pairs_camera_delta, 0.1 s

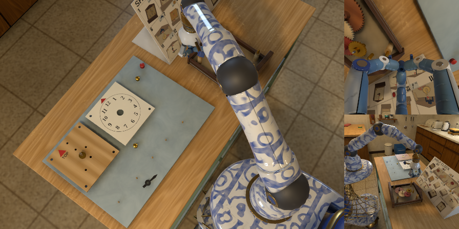R 70 -235 1260, 3 35 94, -98 -17 10, 10, tips 0 -14 132, 11 6 133, -11 6 132. Base. Camera 1213, -3 -36 -93

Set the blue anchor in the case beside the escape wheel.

position x=+29 y=-19 z=+7 rotation rx=-0.1 ry=-3.1 rz=-8.5 grip=-10 thumb thumb_x=+0 thumb_y=+6 thumb_z=-4 index index_x=-9 index_y=-6 index_z=-7 middle middle_x=+8 middle_y=-4 middle_z=-6 | base forward=+0 left=+0 turn_left=+0.0
